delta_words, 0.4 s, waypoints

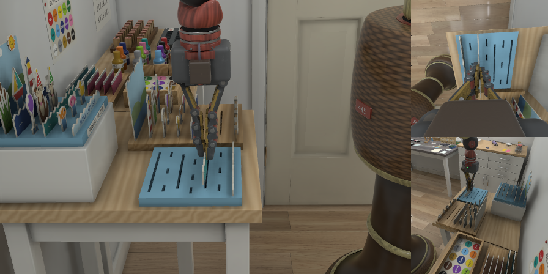R -14 396 792, 1 100 0, -100 1 6, 1. Camera 1261, -2 43 90, 100 4 0

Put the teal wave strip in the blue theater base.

R down 5 tipaway 0 close 1
